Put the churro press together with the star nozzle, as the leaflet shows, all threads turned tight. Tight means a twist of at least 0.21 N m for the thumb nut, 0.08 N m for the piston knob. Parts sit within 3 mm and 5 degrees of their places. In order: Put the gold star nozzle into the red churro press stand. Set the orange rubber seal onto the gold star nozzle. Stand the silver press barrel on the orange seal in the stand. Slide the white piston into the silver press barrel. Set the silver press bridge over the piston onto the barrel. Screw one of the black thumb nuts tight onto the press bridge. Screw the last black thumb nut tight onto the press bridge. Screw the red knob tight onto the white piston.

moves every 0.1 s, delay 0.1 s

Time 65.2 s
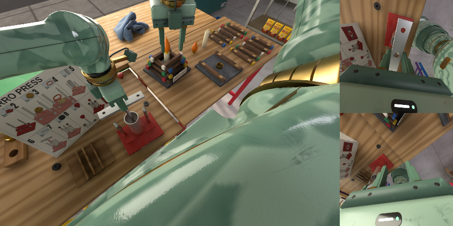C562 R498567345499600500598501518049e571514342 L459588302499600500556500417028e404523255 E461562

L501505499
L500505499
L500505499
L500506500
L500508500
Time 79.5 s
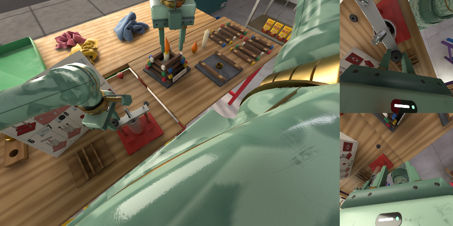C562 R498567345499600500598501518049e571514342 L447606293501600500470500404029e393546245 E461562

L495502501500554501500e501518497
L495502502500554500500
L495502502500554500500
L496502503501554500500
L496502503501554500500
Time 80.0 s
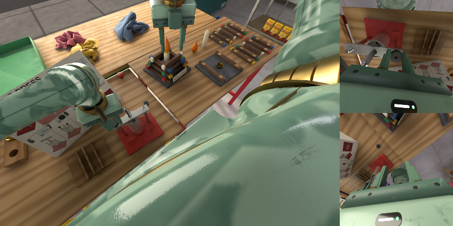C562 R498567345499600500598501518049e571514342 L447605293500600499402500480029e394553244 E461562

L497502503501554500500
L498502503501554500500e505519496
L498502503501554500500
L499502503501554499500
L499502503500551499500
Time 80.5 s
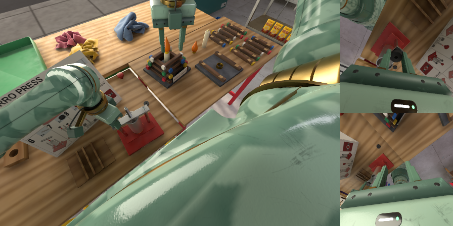C562 R498567345499600500598501518049e571514342 L446606293499600500428500570029e396561243 E461562

L500502502500533499500
L500502502
hold
hold
L500502502500500500514
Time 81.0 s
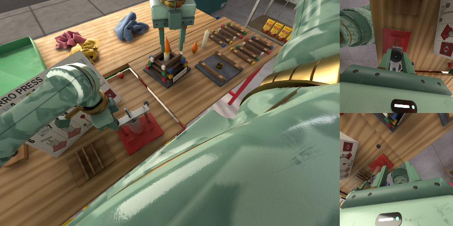C562 R498567345499600500598501518049e571514342 L446606293499600500451500587029e397563242 E461562

hold
hold
hold
L500499498501489500500e499501499
L500499499501468500500
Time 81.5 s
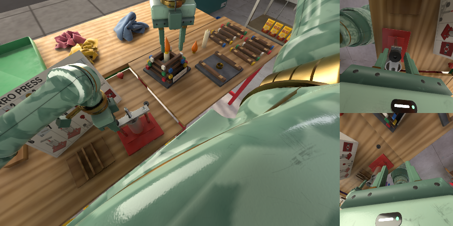C562 R498567345499600500598501518049e571514342 L446606293499600500446500584043e397563242 E461562

L500499500500452500500
L500499500500447500500
L500499499500446500500e496486502
L500499499500446500500
L500499500500446501500
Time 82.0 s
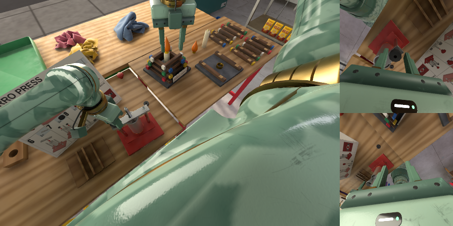C562 R498567345499600500598501518049e571514342 L446606293500600500401500517043e394556243 E461562

L500499500500446501500
L500499500500446500500
L500499499501446500500e498488501
L500499499500446501500
L500499499500446500500
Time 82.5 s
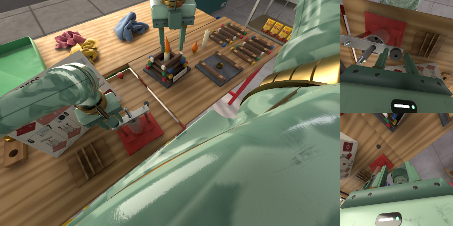C562 R498567345499600500598501518049e571514342 L446606293500600500438500421043e393548244 E461562

L500499500500446500500
L500499500500446500500
L501499499500446500500
L501499499500446501500e500486503
L500499499500447501500
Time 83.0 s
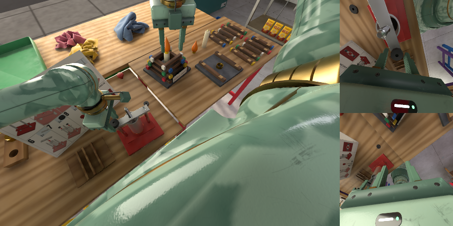C562 R498567345499600500598501518049e571514342 L446606293500600500522500403043e393540246 E461562

L500499500500447500500
L500498500500446500500
L500499499500446500500
L500499499500446500500
L500499500500446500500e503487502
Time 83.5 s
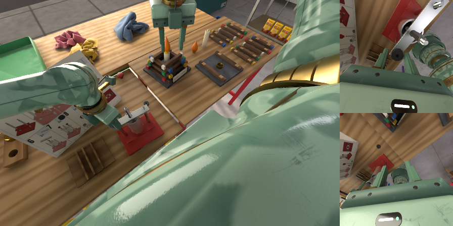C562 R498567345499600500598501518049e571514342 L446605293500600500596500473043e394531247 E461562

L500498500500446500500
L500499499500446500500
L500499499500446500500
L500499500500446501500
L500499500500447501500
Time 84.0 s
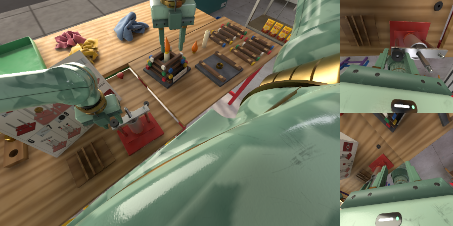C562 R498567345499600500598501518049e571514342 L446605293500600500582500558043e396523249 E461562

L500499499500447500500
L500498499501458500500
L500499499500478500500
L500500500500494500500
L500500500
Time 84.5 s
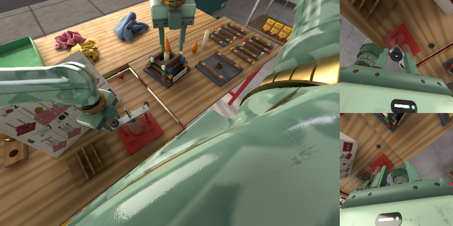C562 R498567345499600500598501518049e571514342 L446605293500600500527500596043e399517250 E461562

L500499500500501500460
L500499499500501500460
L500500500500500500461
L500500498
L500500498500512500500
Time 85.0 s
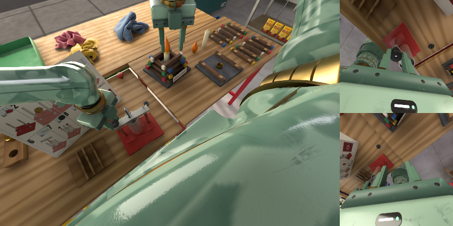C562 R498567345499600500598501518049e571514342 L446605293500600500527500596029e399517249 E461562

L500500498500533500500e493514497
L500500498500548500500
L500500498500554500500
L500500497500555500500
L499500497499555499500
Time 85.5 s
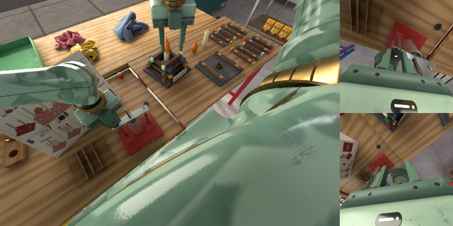C562 R498567345499600500598501518049e571514341 L446605293499600500587500549029e396525248 E461562

L499500496499555499500
L498500496499555500500
L498500496499555500500
L497500496499555500500
L496500496499555500500
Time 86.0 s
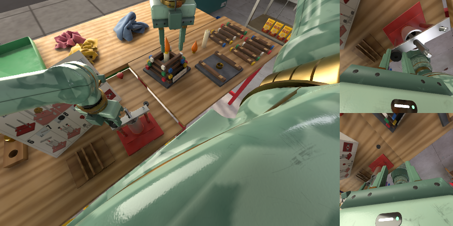C562 R498567345499600500598501518049e571514341 L447605294500600500589500455029e393533247 E461562

L496500496499555500500
L495500496499555500500e496519495
L494500497499555500500
L494500497499555500500
L494500498500555501500
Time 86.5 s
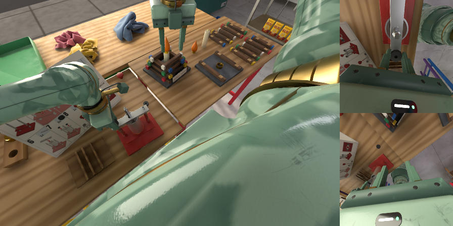C562 R498567345499600500598501518049e571514342 L447605293501600500521500402029e392542245 E461562

L494500499500555501500
L494500499500555501500
L494500500500554501500
L494500501500554501500e501517496
L494500501500555500500
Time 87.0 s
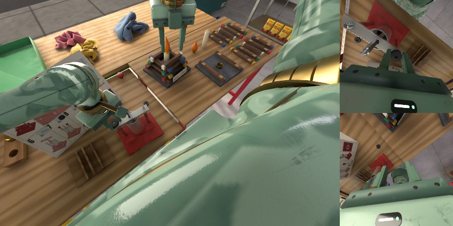C562 R498567345499600500598501518049e571514342 L447605293500600499430500428029e393549244 E461562

L495500502501555500500
L495500502501554500500
L496500502501554500500
L497500502501555500500
L497500502501555500500e505519497
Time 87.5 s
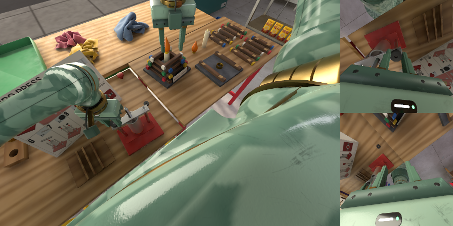C562 R498567345499600500598501518049e571514342 L447605293500600499404500528029e394557243 E461562

L498500502501554499500
L499500502501554499500
L499500502500543499500
L500500501500523499500
L500500501
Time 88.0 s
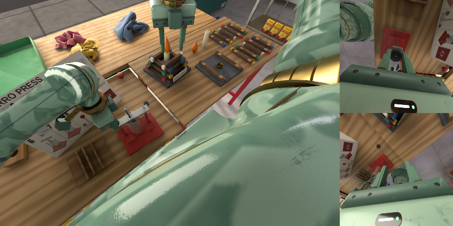C562 R498567345499600500598501518049e571514342 L446605293499600500449500586029e397563242 E461562

hold
hold
L500500501500500500514
hold
hold
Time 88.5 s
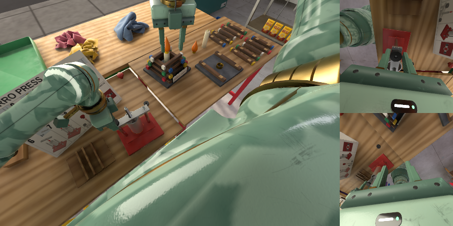C562 R498567345499600500598501518049e571514342 L446605293499600499451500587043e397563242 E461562

hold
L500500499501488500500
L500500499501467500500
L500499500500452500500e495489501
L500499500500447500500
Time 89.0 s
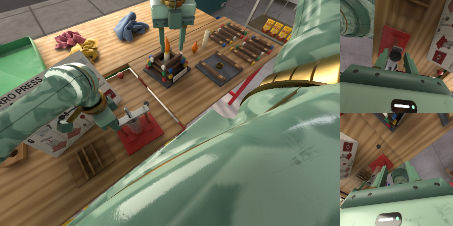C562 R498567345499600500598501518049e571514342 L446605293500600500416500553043e396560242 E461562

L501499499500446500500
L500499499500446500500
L500499499500446500500
L500500500500446501500e498487502
L500500500500446501500
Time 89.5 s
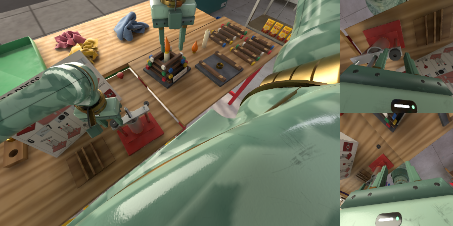C562 R498567345499600500598501518049e571514342 L446605293500600500405500468043e393552243 E461562

L500499500500447500500
L500499499500447500500
L500499499500446501500
L500500499500446501500
L500499500500446500500e499488502
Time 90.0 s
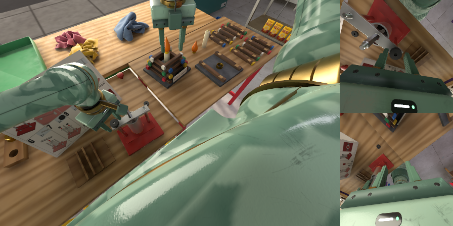C562 R498567345499600500598501518049e571514342 L446605293500600500483500401043e393544245 E461562

L500499500500446500500
L500499500500446500500
L500499499500446501500
L501499499500446501500
L501499500500446500500
